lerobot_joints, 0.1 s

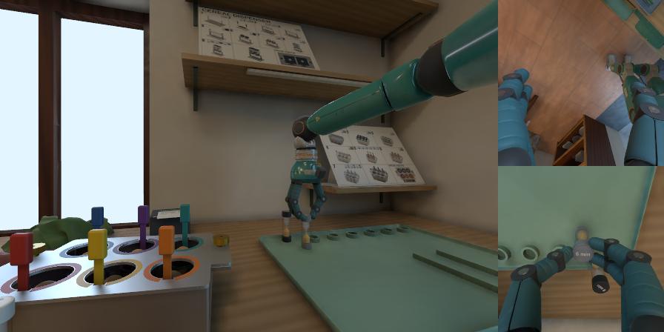R joints 92 99 -88 77 -73 77 116, 449 -586 98, -1 -1 -100, 50 87 -1, 19, tips 0 -18 145, 12 18 146, -12 19 146. L joints 124 136 -86 127 -69 105 -71, 246 470 242, 0 0 -100, 0 -100 0, 126, tips 0 75 145, 12 -74 147, -12 -74 147. Torso joints 439. Base. Head -46 0. Camera 167 -65 231, 70 -72 0, -72 -70 0
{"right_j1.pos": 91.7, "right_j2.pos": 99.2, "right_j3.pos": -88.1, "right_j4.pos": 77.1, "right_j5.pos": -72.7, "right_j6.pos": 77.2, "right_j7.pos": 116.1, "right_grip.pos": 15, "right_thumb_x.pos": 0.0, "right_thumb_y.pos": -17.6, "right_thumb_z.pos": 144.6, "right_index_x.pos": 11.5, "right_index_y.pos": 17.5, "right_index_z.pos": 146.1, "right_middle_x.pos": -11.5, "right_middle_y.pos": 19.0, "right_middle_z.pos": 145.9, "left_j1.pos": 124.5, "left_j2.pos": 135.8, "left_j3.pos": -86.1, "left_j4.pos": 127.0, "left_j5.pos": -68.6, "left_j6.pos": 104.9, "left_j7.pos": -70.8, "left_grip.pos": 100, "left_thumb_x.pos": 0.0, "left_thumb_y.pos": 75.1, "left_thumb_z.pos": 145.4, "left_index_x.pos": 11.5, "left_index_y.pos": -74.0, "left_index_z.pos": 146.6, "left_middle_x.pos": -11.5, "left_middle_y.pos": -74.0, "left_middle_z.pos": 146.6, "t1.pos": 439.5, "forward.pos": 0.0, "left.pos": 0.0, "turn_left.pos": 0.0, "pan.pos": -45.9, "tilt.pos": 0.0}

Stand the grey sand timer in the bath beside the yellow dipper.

{"right_j1.pos": 94.1, "right_j2.pos": 100.2, "right_j3.pos": -86.1, "right_j4.pos": 78.1, "right_j5.pos": -73.5, "right_j6.pos": 81.3, "right_j7.pos": 113.1, "right_grip.pos": 3, "right_thumb_x.pos": 0.0, "right_thumb_y.pos": -6.3, "right_thumb_z.pos": 139.9, "right_index_x.pos": 11.5, "right_index_y.pos": 8.7, "right_index_z.pos": 143.2, "right_middle_x.pos": -11.5, "right_middle_y.pos": 10.1, "right_middle_z.pos": 143.0, "left_j1.pos": 124.5, "left_j2.pos": 135.9, "left_j3.pos": -86.1, "left_j4.pos": 127.0, "left_j5.pos": -68.6, "left_j6.pos": 104.9, "left_j7.pos": -70.9, "left_grip.pos": 100, "left_thumb_x.pos": 0.0, "left_thumb_y.pos": 75.1, "left_thumb_z.pos": 145.4, "left_index_x.pos": 11.5, "left_index_y.pos": -74.0, "left_index_z.pos": 146.6, "left_middle_x.pos": -11.5, "left_middle_y.pos": -74.0, "left_middle_z.pos": 146.6, "t1.pos": 439.6, "forward.pos": 0.0, "left.pos": 0.0, "turn_left.pos": 0.0, "pan.pos": -45.9, "tilt.pos": 0.0}
